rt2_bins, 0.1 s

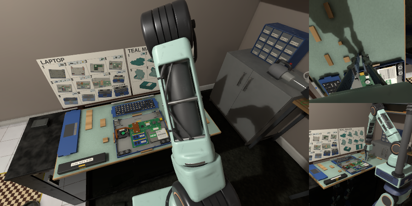R 468 -107 37, 1 -1 -100, -100 -5 -1, 10. Base. Camera -2 117 687, 68 -16 -72, -23 -97 0

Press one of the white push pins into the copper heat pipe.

0 128 128 128 128 128 128 216 128 128 128
